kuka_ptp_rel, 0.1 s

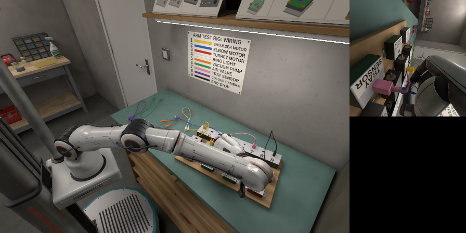R joints 48 67 41 11 133 126, 688 -332 80, 76 40 -52, -43 90 6, 0, tips 24 51 154, 26 82 156, 9 64 89, -14 60 80, -31 60 72. Torso joints 504. Base. Camera 190 -719 731, 38 70 -60, 85 -52 -7

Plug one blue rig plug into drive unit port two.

PTP_REL {A1 -0.01, A2 -0.01, A3 0.31, A4 0.13, A5 -0.28, A6 -0.07}
